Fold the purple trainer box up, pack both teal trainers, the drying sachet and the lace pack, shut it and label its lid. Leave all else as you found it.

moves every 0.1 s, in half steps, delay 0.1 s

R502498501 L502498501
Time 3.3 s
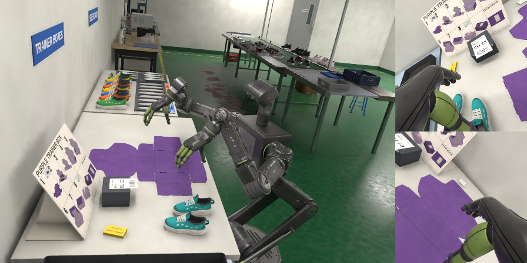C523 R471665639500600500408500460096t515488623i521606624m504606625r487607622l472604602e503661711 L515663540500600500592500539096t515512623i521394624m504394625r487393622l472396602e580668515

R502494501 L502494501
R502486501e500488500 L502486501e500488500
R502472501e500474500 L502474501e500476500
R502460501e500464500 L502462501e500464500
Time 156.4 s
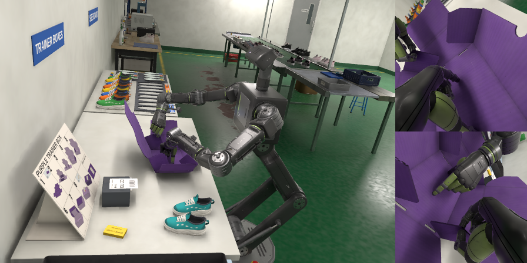C523 R469696661469595492522499403000t517538605i519552608m507544563r490542556l478541551e523659744 L491713631499600501526502404070t514513622i515399625m506457574r490459566l479461560e547669552

R523538508
hold
hold
hold
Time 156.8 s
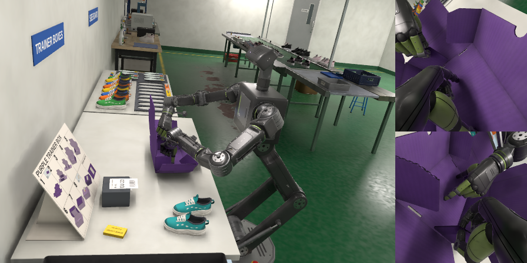C523 R475700662466594491522498403000t517538605i519552607m507545563r490543555l478542551e527661749 L491713631498600501526502404070t513513622i515399625m506457574r490459566l479461560e547669552

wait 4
R494518501
R494522501
hold
R492522501
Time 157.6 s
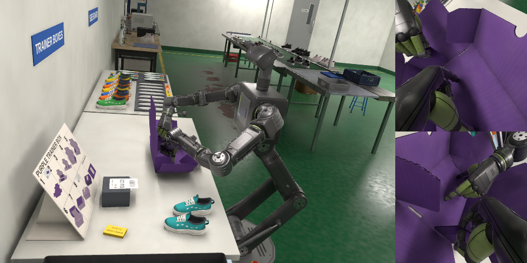C523 R476700662466594490523498403000t517538605i519552607m507545563r490543555l478542551e527661749 L491713631498600501527502404070t513513622i515399625m506457574r490459566l479461560e547669552

Li501510502
R492520499
hold
hold
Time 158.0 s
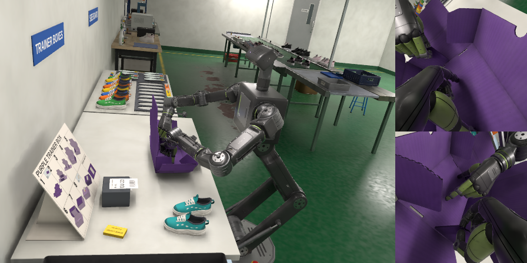C523 R476701662466594491523498403000t518538605i519552607m507545563r490543555l478542551e527662749 L491713631498600501527502404070t514513622i515399625m506457574r490459566l479461560e547669552

hold
hold
R492516501
R492518501
R492520501
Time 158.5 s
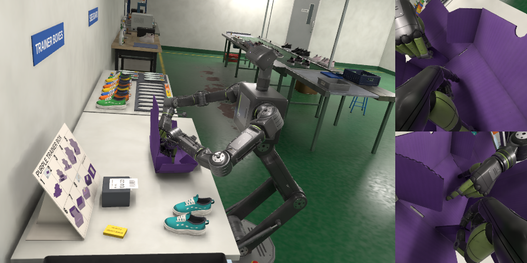C523 R476701662467594491523498403000t518538605i520551607m507545563r490543555l478542551e527662749 L491713631498600501527502404070t514513622i515399625m506457574r490459566l479461560e547669552

hold
R492518499 L497498493
R492520499i503484490 L498490488
R494520499 L501472480504498503500t502499501
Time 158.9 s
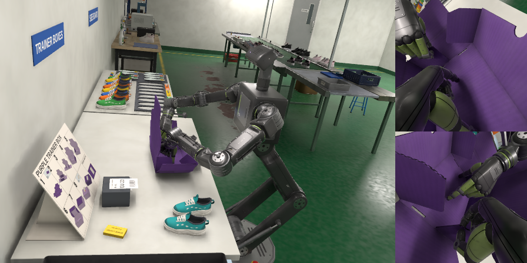C523 R476702662467594491523498403000t518538604i520551606m507545563r490543555l478542551e528662749 L491713631499600501527501404069t514512622i515399625m506457574r490459566l479461560e547669552

R500520502 L509442471507498507500t498502500i500491498
L516418466509498510500t497503500i500487497
R500522502 L524412463510498512500i499489498
L529412460512498514500i499495499
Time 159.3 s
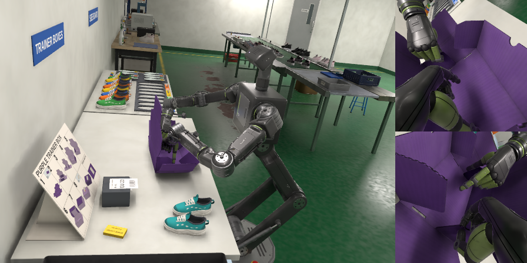C523 R475702662466594490522498403000t517538604i520551606m507545563r490543555l478542551e528662749 L492701625495600505528506404068t517511623i516400625m506457574r490459566l479461560e550665545

L534414457513496516500t499500500i500498500
L541434458517498517500
L557472465523502520500
L566508470527504521500
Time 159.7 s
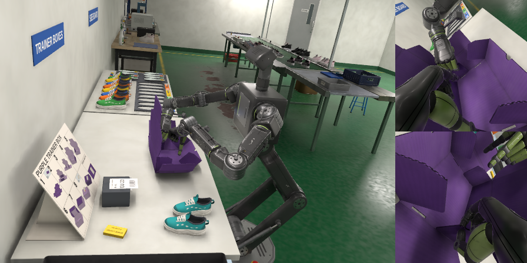C523 R475702662466594490522498403000t517538604i520551606m507545563r490543555l478542551e528662748 L499684617483597515528520406071t515512623i515395624m506457574r490459566l479461560e562660533

L569536475527504521500
L568550481527504521500
L566552483527504519500
L551544484522502516500
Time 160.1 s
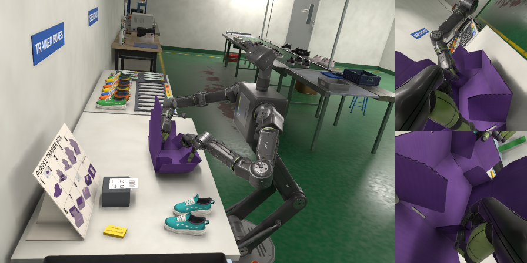C523 R475702662466594491522498403000t517538604i520551606m507545563r490543555l478542551e528662748 L513689612468588534521542412071t515512623i515396624m506457574r490459566l479461560e587660523

L524524492
hold
R499524504502500498500 L496500501500502500500
hold
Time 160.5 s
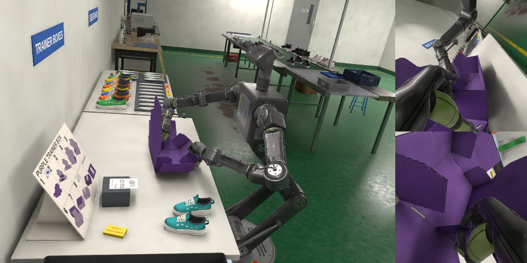C523 R475702662466594491522498403000t517538604i520551606m507545563r490543555l478542551e528662748 L520695610462582543517552416071t515512623i515396624m506457574r490459566l479461560e598660522

hold
hold
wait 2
L495502503
L495504503
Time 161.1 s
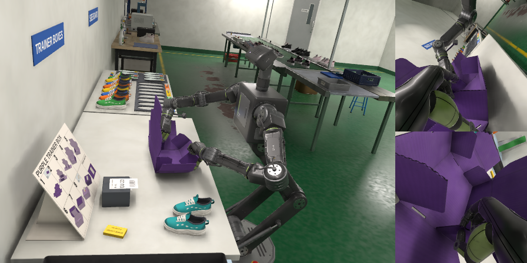C523 R475702662466594491522498403000t517538605i520551606m507545563r490543555l478542551e528662749 L520695610462582543516552416071t515512623i515396624m506457574r490459566l479461560e598660522

L496502501
hold
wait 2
Lt505497501i501495498m500500502
Lt528479502i505482492m499500518r500501509l500501502
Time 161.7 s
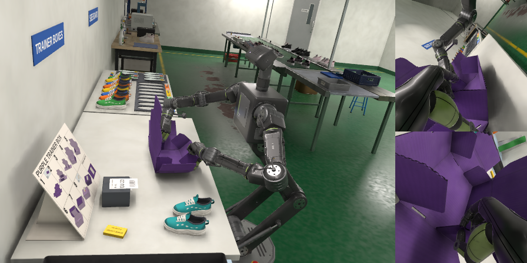C523 R475702662466594491522498403000t517537605i520551607m507545563r490543555l478542551e528662749 L520695610462582543516552416071t515512623i516396624m506457575r490459566l479461560e598661522

Lt552446491i509472485m498468547r498488539l499499520
Lt548419470i511465473m498415540r492443552l490472543
Lt524428464i511478481m500396503r488403523l476429530
Lt501456474i509489489m502427478r490410485l473420497
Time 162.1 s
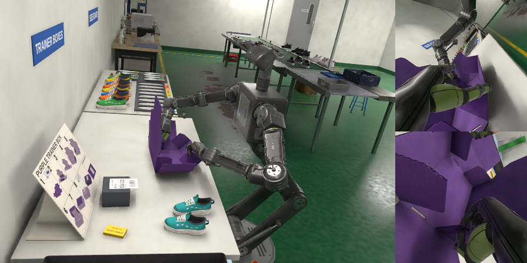C523 R475702662466594491522498403000t517537605i520551607m507545563r490543555l478542551e528662749 L520695610462582543516552416050t574445606i526364605m504397627r485424619l475446597e598661522

Lt494480487i506493491m502468477
L498500502t496492496m501489489r498484484l495483485
Lt498496498l499495495
hold
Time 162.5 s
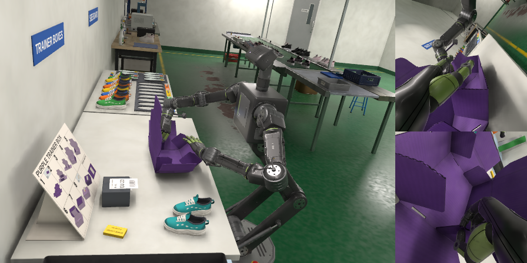C523 R475702662466594491522498403000t517537605i520551607m507545563r490543555l478542551e528662749 L520695610462582543516552416050t570414587i534354594m506344599r477353594l451378584e598661522

hold
hold
R499524504 L496502501
L488510502499500504500e493506503
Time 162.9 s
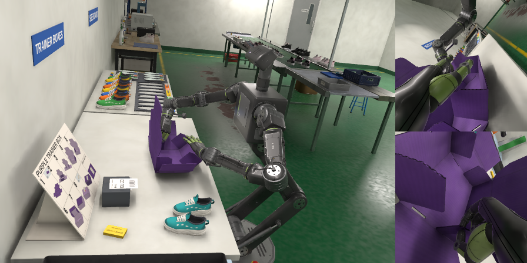C523 R475702662466594491522498403000t517537605i520551607m507545563r490543555l478542551e528662749 L520695610462582543516552416049t569413587i534354593m506343598r477352593l451376582e598661522

L478520500499502508500
L474524500499504508500
L472524499499502506500
L466522494499496496500
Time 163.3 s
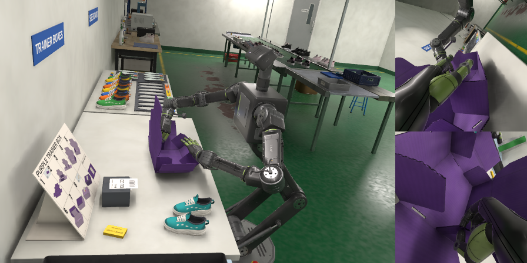C523 R475702662466594491522498403000t517537605i520551607m507545563r490543555l478542551e528662749 L516699610459580543512552415049t569413587i534354593m506343598r477352593l451376582e596664524

L462522488500492486500
L462516486503490480500
L466512486506488477500
L469514489506488475500t499501502
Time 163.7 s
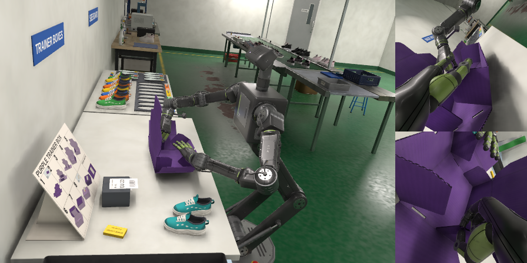C523 R475702662466593491522498403000t517537605i520551607m507545563r490543555l478542551e528662749 L508703608466584543522552417047t569411585i534354593m506343598r477352593l451376582e591668526

L473514489506490475500t499502503
L475518490507490473500t500503504
L477520490507488469500t500504504
L479522490505490468500t500504505
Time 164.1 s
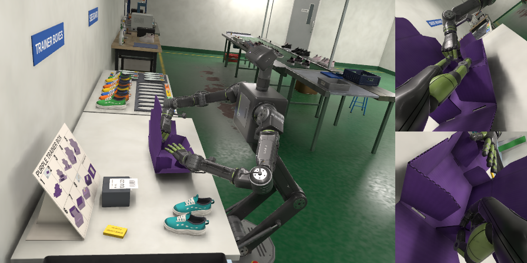C523 R475702662466593491522498403000t517537605i520551607m507545563r490543555l478542551e528662748 L504705606478586545537551422046t568410584i534354593m506343598r477352593l451376582e586669528

L483520491505492472500t500505505e477496504
L489520494504494478500t500505505
L494518497501496482500
L498514500500498490500
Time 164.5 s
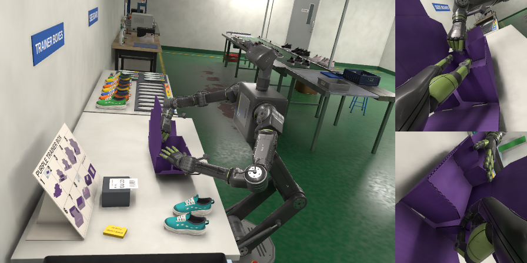C523 R475702662466594491522498403000t517537605i520551607m507545563r490543555l478542551e528662748 L501707604494587549553545428048t568411586i534354593m506343598r477352593l451376581e581668529

Lt501504504l499501501
Ll498502502
hold
hold
Ll497503503
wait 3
Ll498503503
hold
